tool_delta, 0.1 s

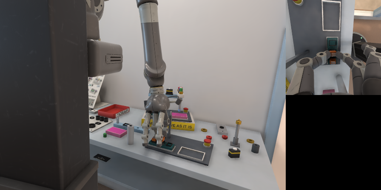R 93 323 701, 15 97 -19, -50 -9 -86, 14, tips 0 -20 173, 30 94 176, 0 17 176, -30 94 176. Base. Camera 385, 1 21 98, 100 -4 0

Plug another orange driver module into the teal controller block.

R502501492500500500486t500505499i500499501m500492498r500498501 B500500500
